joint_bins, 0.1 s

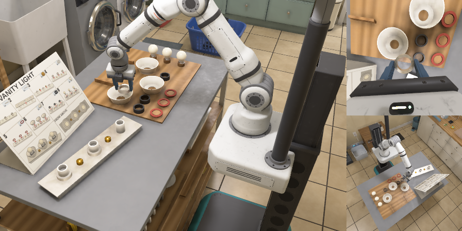R joints -7 34 101 -17 45 94, 613 19 125, 5 -21 -98, -97 -26 0, 53. Torso joints 552. Base. Camera -62 1081 1015, 29 -71 -64, -92 -40 2

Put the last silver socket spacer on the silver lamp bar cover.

119 126 131 128 129 137 98 128 128 128 128
